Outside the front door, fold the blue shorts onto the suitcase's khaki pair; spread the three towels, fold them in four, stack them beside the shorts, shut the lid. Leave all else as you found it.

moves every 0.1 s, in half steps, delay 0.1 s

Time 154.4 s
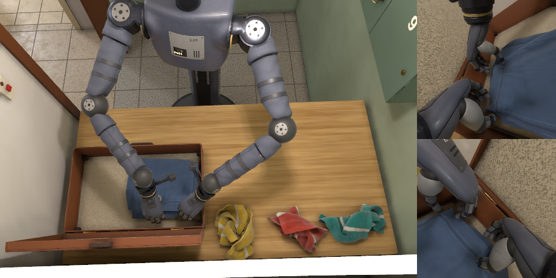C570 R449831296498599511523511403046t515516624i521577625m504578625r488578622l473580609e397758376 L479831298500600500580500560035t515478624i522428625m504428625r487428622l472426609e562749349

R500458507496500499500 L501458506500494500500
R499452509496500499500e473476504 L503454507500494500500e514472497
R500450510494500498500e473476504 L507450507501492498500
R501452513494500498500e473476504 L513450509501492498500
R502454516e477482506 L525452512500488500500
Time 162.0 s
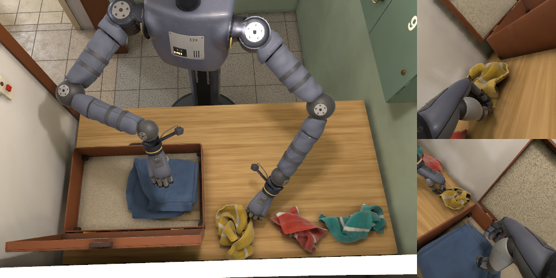C570 R460797323500600500527500404046t515516624i521577625m504578625r488578622l473580609e380746382 L542845296486597482560523576000t515459625i521449626m503452625r487449622l472447609e596749370

Lt501489496i499507498m501504499
Lt503470487i498517493m501509496
Lt506456475i497526487m502513493
Lt507454471i497527485m502513492
Li497527485
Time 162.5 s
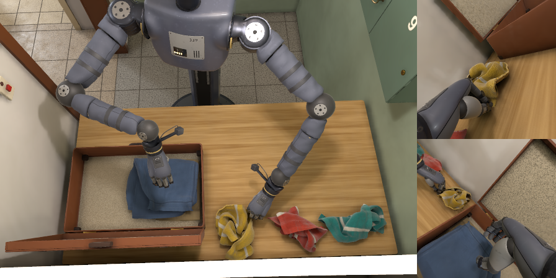C570 R460797323500600500527500404046t515516624i521577625m504578625r488578622l473580609e380746382 L543846296486597482560523576000t513453624i521450626m503453626r487453622l472451609e595749370

Lt509458473
Li496526486
L501500503
L502500508t508460474
L503500517
L506500523
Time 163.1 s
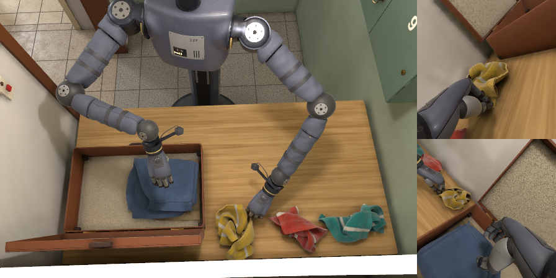C570 R460797323500600500527500404046t515516624i521577625m504578625r488578622l473580609e380746382 L543846297486597482560523576000t513450623i522450625m504452626r487453622l472451609e596750371

L508500527
L509500530
L509502530
L507502529
L505500528
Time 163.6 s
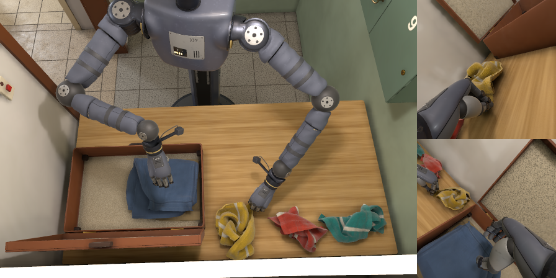C570 R460797323500600500528500404046t515516624i521577625m504578625r488578622l473580609e380746382 L545846304486597482560523576000t513450623i522450625m504452626r487453622l472451609e601752378

L507500529
L507500529
L507500529
L508500527t502506501i499499500m500498499r500496500l500496500
L507500529
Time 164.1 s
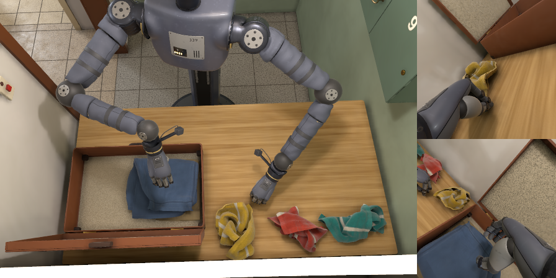C570 R460797323500600500527500404046t515516624i521577625m504578625r488578622l473580609e380746382 L547846312486597482560523576000t513451623i522450625m504452626r487453622l472451609e606755387

L507500526t501506500i500499500m500498500
L504500519t501497498i500505499m500500499
L502500511t501491495i500507497m500501499
Lt500495498i499505499
Lt500500499i499502500m500499501
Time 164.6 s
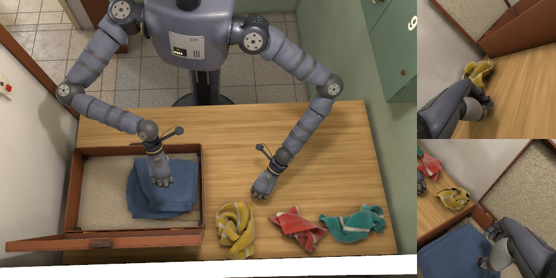C570 R460797323500600500527500404046t515516624i521577625m504578625r488578622l473580609e380746382 L548846317486597482560523576000t514453623i523449626m504450625r487449622l472447609e608756393

hold
hold
L501496503501498498500t500502500i501499500m499497501r500498500l500498500
L501490503504494498500t500512501i502489502m499489501r500491500l499490501
L503486502504490498500t500523501i501479502m499478501r500480500l499480501
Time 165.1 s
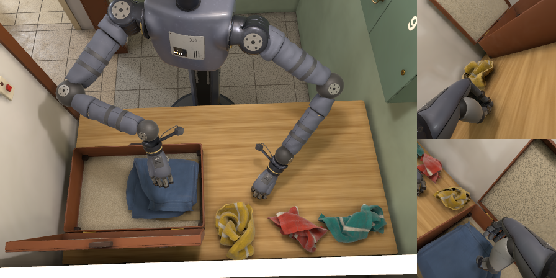C570 R460797323500600500527500404046t515516624i521577625m504578625r488578622l473580609e380746382 L548845317487598483560522577000t513457623i522450626m503448626r487448622l472446609e608756394

L505480503505488496500t500525500i501475501m500478500l500483500
L507480504507486497500t500517500i500481500r501489500l501489500
L506478502507486497500i499490498m501493499r500492500l501492499
L506478502507486497500t501502500
L506478502506486494500i498500499
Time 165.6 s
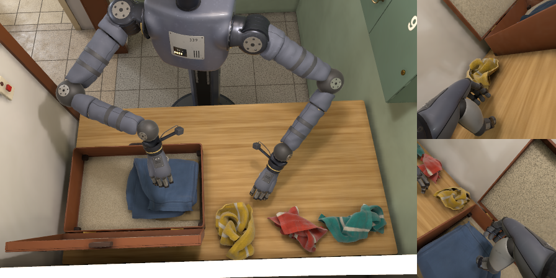C570 R460797323500600500527500404046t515516624i521577625m504578625r488578622l473580609e380746382 L550840318491599487550516585043t513483624i523424627m503425626r488427622l472425610e610757399

L505480503506486494500t501499501
L505480503505486496500i499501500e503502509
L506482502504490498500t501499501i500501499e503500507
L503488502504492498500i500501499
L502492501
